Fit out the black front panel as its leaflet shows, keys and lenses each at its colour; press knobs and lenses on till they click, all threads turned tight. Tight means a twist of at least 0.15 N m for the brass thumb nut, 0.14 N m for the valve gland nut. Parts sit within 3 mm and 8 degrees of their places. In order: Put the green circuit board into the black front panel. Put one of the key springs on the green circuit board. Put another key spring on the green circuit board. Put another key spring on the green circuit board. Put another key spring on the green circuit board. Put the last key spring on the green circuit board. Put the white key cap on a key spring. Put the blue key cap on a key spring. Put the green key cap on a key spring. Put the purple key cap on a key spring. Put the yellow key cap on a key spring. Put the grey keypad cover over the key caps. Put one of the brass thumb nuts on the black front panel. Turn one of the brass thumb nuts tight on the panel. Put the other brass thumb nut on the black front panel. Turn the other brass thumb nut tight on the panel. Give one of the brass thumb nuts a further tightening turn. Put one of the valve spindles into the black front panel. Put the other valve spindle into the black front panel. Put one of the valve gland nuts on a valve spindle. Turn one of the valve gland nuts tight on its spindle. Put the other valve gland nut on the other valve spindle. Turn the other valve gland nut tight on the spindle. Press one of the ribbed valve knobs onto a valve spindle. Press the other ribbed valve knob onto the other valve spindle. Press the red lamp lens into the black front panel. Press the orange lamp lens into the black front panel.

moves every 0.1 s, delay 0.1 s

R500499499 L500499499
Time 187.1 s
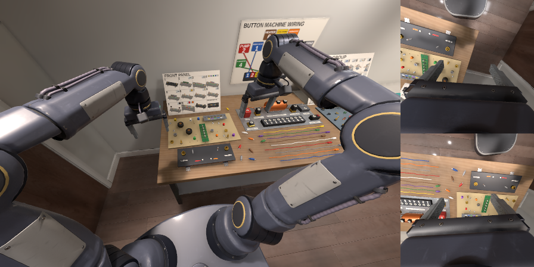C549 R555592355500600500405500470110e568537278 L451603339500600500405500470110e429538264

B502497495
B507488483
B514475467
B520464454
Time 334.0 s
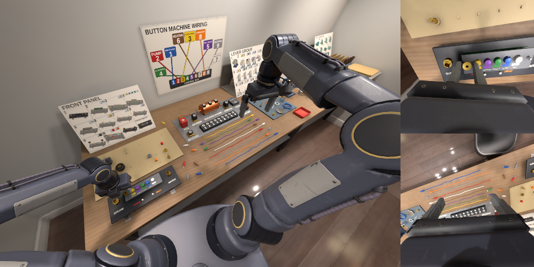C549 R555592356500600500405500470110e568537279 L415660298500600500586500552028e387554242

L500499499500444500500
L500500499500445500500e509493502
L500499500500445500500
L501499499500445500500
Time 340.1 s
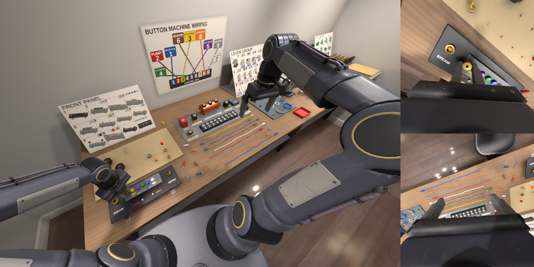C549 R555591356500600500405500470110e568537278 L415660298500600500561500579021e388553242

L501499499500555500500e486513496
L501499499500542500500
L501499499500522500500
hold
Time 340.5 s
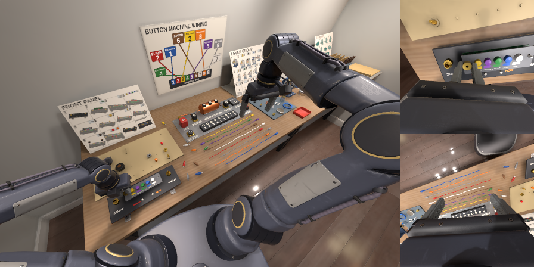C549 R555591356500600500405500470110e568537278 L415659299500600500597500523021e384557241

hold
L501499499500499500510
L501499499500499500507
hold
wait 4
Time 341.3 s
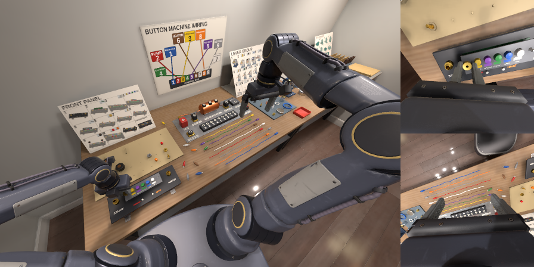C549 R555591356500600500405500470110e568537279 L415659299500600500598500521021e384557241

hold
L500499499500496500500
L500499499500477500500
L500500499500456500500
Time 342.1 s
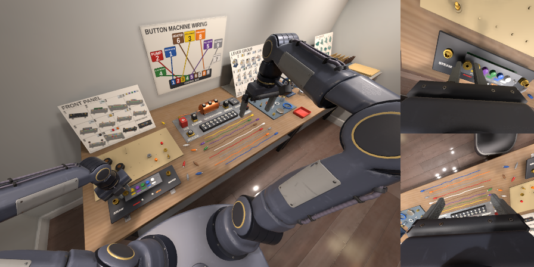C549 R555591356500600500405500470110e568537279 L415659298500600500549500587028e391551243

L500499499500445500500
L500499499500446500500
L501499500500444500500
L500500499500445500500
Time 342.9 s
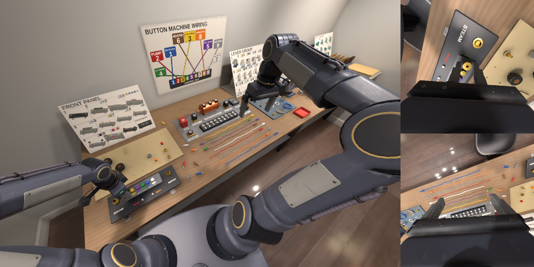C549 R555591356500600500405500470110e568537279 L415659299500600500409500541028e398546245

L500500499500444500500
L500499499500445500500
L500499499500445500500
L500499499500444500500e504498502
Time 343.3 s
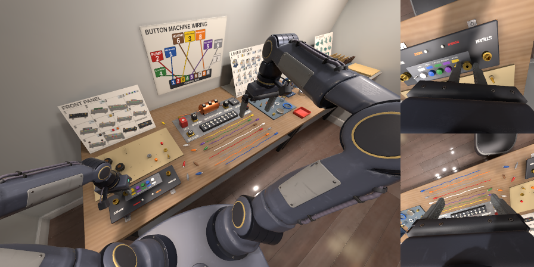C549 R555592356500600500405500470110e568537279 L415660298500600500408500460028e402544246

L500499499500445500500
L501500499500446500500
L501500499500445500500
L500499500500445500500
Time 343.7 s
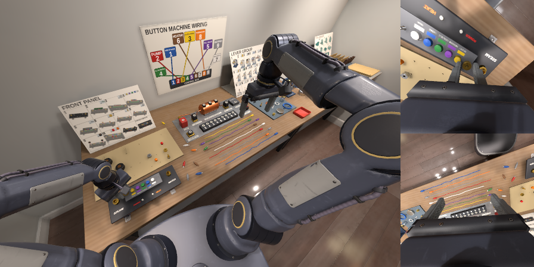C549 R555592356500600500405500470110e568537279 L415660298500600500467500406028e404543247

L500499500500445500500
L500500499500444500500
L500500499500445500500e504499500
L500499499500445500500
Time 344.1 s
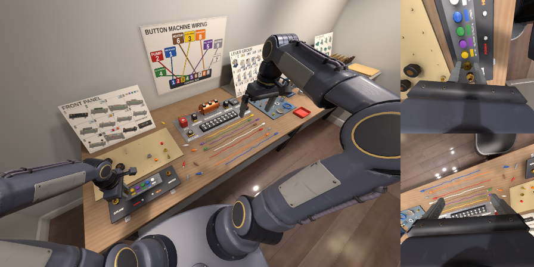C549 R555592356500600500405500470110e568537279 L415660298500600500548499412028e406542248

L500499499500446501500
L500499499500449501500
L500500499501467500500
hold
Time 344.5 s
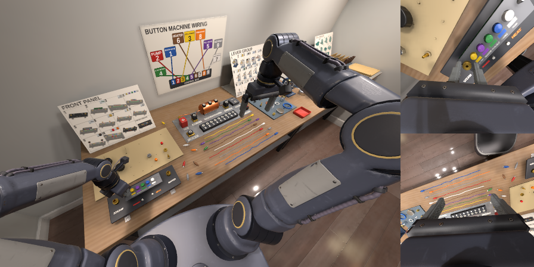C549 R555591356500600500405500470110e568537279 L415659298500600500595500469028e409540249

hold
L500499499500500500472
hold
hold
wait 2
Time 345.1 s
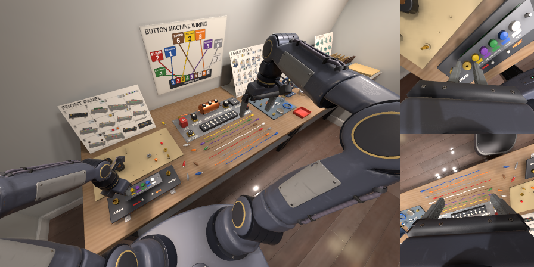C549 R555591356500600500405500470110e568537279 L415659298500600500596500473022e409540248

L501500499
L501500499500504500500
L501500499500523500500
L501500499500544500500
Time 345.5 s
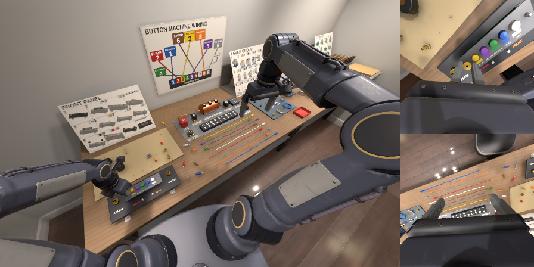C549 R555591356500600500405500470110e568537279 L415659299500600500595500468021e408541248

L501500499500554500500
L501500499500556500500e491504499
L501500499500556500500
L501500499500556500500
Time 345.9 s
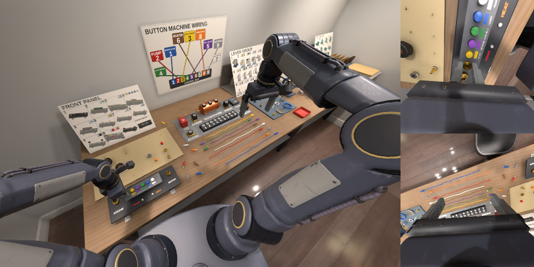C549 R555591356500600500405500470110e568537278 L415659298500600500543500410021e405542248

L501500499500555500500
L501500499500556500500
L501500499500555500500
L501500499500556500500
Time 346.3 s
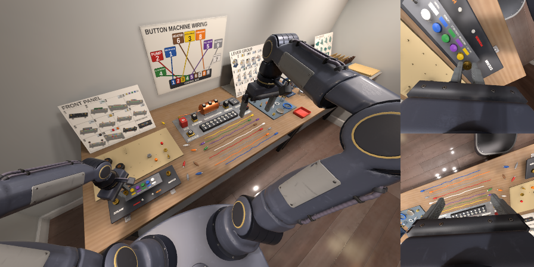C549 R555591356500600500405500470110e568537279 L415659299500600500463500407021e403543247

L501500499500555500500
L501500499500555500500e491505498
L501500499500556500500
L501500499499555500500
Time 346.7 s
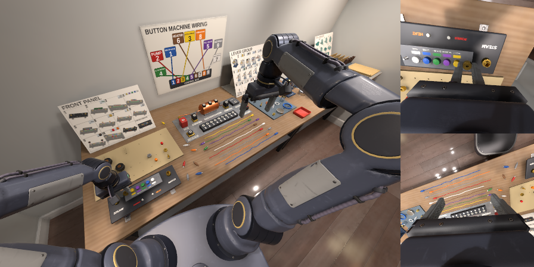C549 R555591356500600500405500470110e568537279 L415659299500600500406500465021e400544246

L501500499499555500500
L501500499500554500500
L501499499500556500500e491506496
L501499499500556500500
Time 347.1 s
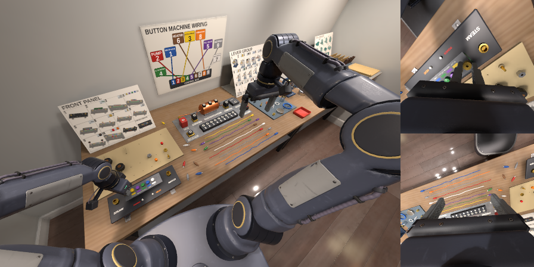C549 R555591356500600500405500470110e568537278 L415659299500600500411500545021e397546245

L501499499500555500500
L501499499500556500500
L501499499500555499500
L501499499500555499500e488508497
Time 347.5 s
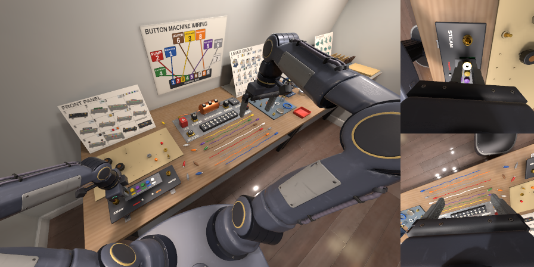C549 R555591356500600500405500470110e568537278 L415659298500600500473500596021e394549244

L501499499500554500500
L500499499500554500500
L501499499500555500500
L501499499500555500500e487512497
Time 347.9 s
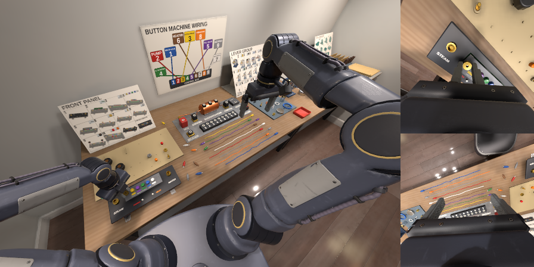C549 R555591356500600500405500470110e568537278 L415659298500600500552500585021e389552243

L501499499500555500500
L501499499500551500500
L501499499500532500500
L501499499500512500500
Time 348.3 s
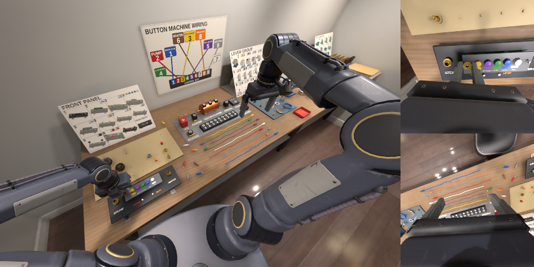C549 R555591356500600500405500470110e568537278 L415659298500600500597500526021e385556241

hold
hold
L501499499500499500510
L501499499500499500507
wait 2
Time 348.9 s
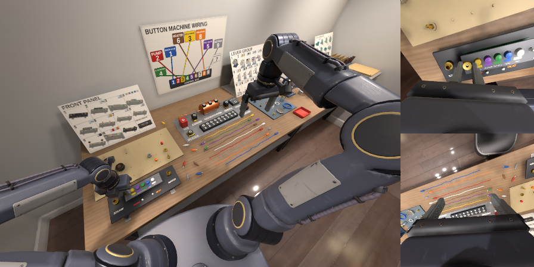C549 R555591356500600500405500470110e568537278 L415659298500600500598500521021e385556241

hold
hold
L500500499500496500500
L500500499500480500500
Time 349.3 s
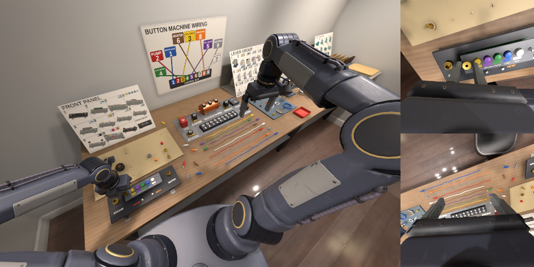C549 R555591356500600500405500470110e568537279 L415659298500600500597500523028e385556242

L500499499500462500500
L500499500500454500500
L500499500500452500500e508493503
L500499499500451500500
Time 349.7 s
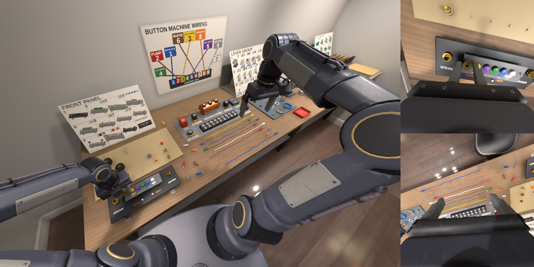C549 R555591356500600500405500470110e568537279 L415659299500600500565500576028e389553243

L500500498500451500500
L500500499500452500500
L500499499500452500500
L500499500500452500500
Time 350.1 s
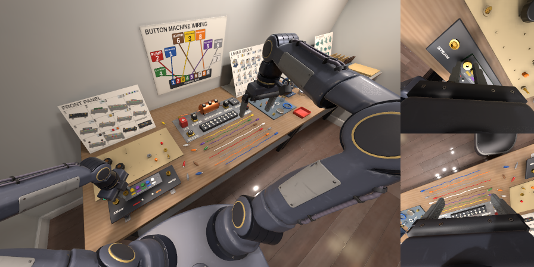C549 R555591356500600500405500470110e568537279 L415659298500600500498500600028e393549244

L501499499500455500500e505496502
L500499499500472500500
L500500499
hold
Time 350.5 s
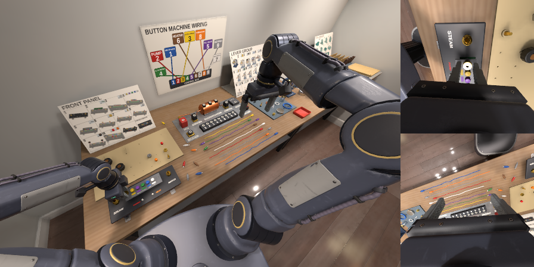C549 R555591356500600500405500470110e568537279 L415659298500600500456500590028e395548244

L501499499500500500472
L500499499
hold
hold
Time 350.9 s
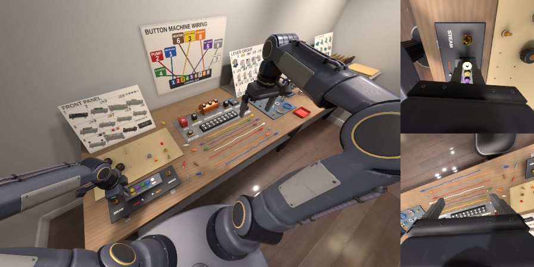C549 R555591356500600500405500470110e568537279 L415659299500600500456500590021e395548244

L500500499500503500500
L500500499500520500500
L500500499500539500500
L500500499500547500500
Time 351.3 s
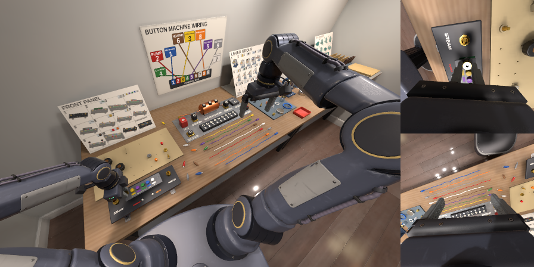C549 R555591356500600500405500470110e568537279 L415659299500600500484500599020e393549244

L500500499500548500500
L500500499500549500500e490508497
L500500499500548500500
L500500499500548500500
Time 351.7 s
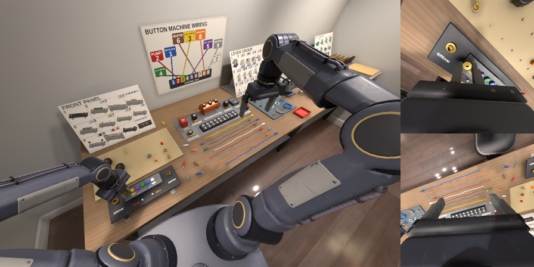C549 R555591356500600500405500470110e568537279 L415659298500600500554500584020e390552243

L500500499500548500500e488510497
L500500499500548500500
L500500499500545500500
L500500499500527500500
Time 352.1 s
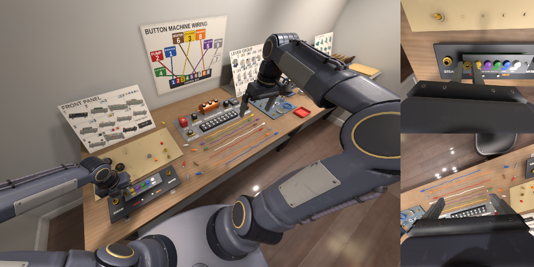C549 R555591356500600500405500470110e568537279 L415659298500600500596500530020e385556242

L501500499500510500500
hold
hold
L501500499500500500510
L501500499500500500508
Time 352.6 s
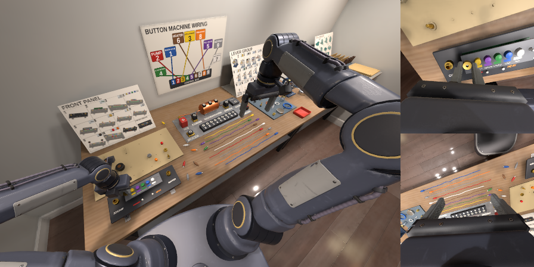C549 R555591356500600500405500470110e568537279 L415659298500600500598500521020e385556242

hold
hold
hold
hold
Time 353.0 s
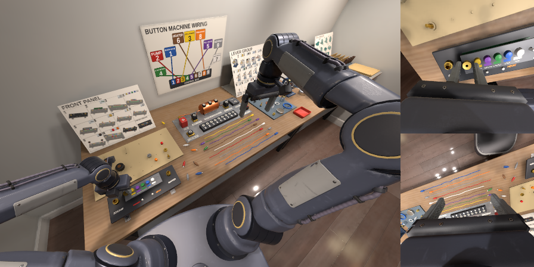C549 R555591356500600500405500470110e568537279 L415659298500600500598500521028e385556242

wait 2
L501486502501497500508
L503475508501493500500
L511479522500483500500
L518490537500473500500
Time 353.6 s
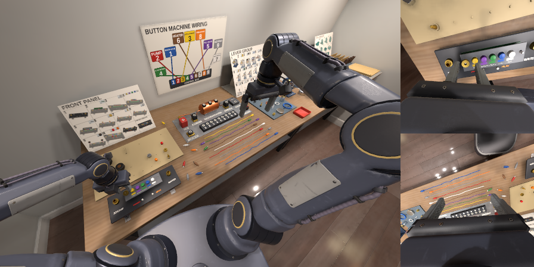C549 R555591356500600500405500470110e568537279 L417652303500600500594500533036e387554243

L521496546500467500500
L521498546500466500500
L522499545500466500500e504514548
L522499544501466500500e508514546
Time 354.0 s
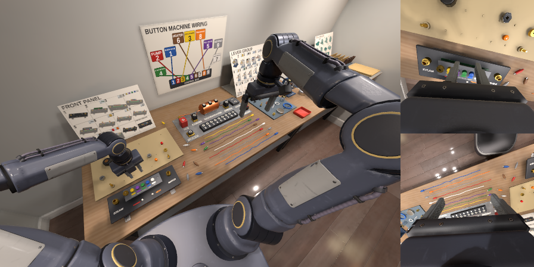C549 R555591356500600500405500470110e568537278 L426651323500600500567500574036e388560264

L521500545501466500500
L521500546501466500500
L522499545501466500500
L522499546501466500500
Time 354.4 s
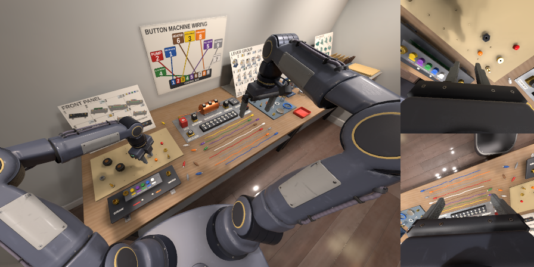C549 R555591355500600500405500470110e568537278 L436652343500600500521500598036e396565282

L521502544500467500500
L521506544500467500500
L516517535501474500500
L511527525501481500500
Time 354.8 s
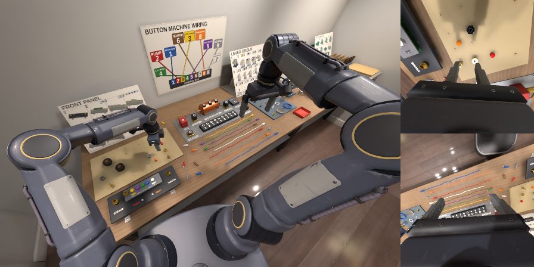C549 R555592355500600500405500470110e568537278 L444655361500600499476501597036e407572297

L506528513501489500500
L502523504e501514509
L500513500501499500500e498509504
hold
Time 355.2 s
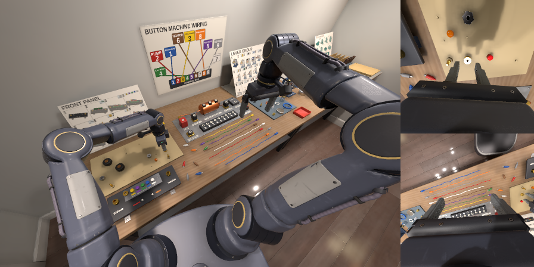C549 R555591355500600500405500470110e568537278 L446665365500600500466500594036e409578302

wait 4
L499499499
hold
hold
hold
L500508499
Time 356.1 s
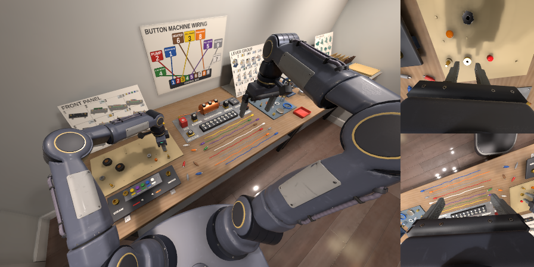C549 R555591355500600500405500470110e568537278 L446665365500600500466500594036e409577302

L500516499
L499518499
L499514499
L500508499
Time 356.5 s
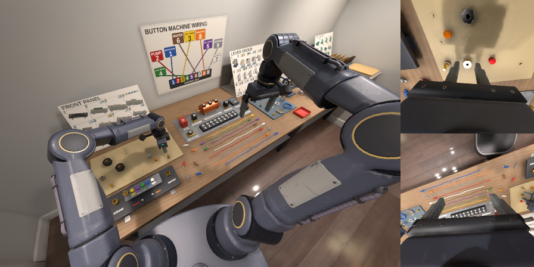C549 R555591355500600500405500470110e568537278 L446671365500600500466500594036e409581304

hold
L500500499
L500499499500501500464
hold
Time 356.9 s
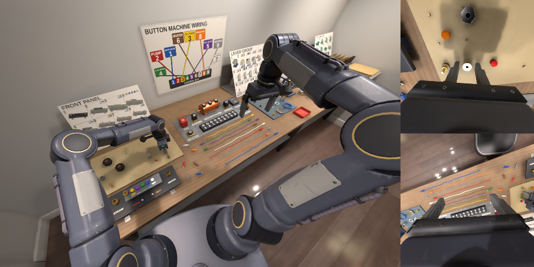C549 R555591355500600500405500470110e568537278 L446673365500600500467500594036e409581304

L500499499
hold
hold
hold
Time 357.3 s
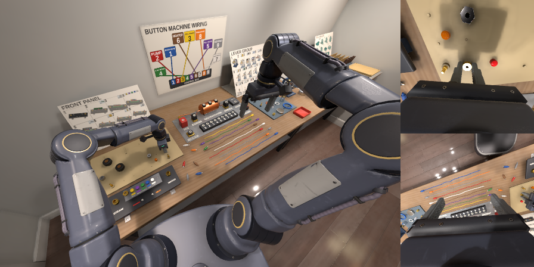C549 R555591355500600500405500470110e568537278 L446673365500600500467500594021e409581304

hold
hold
L500486499
L500471498500499500500
L500458494500494500500
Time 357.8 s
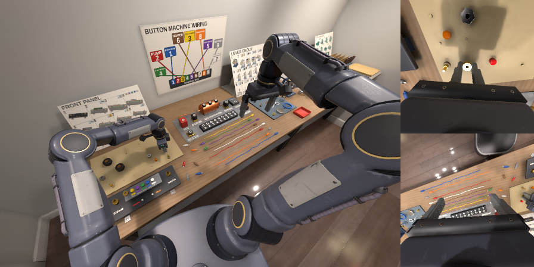C549 R555591355500600500405500470110e568537278 L446667365500600500466500594021e409578303

L500454487500487500500
L500463475500475500500e496472477
L500476465500464500500
L499489460500459499500
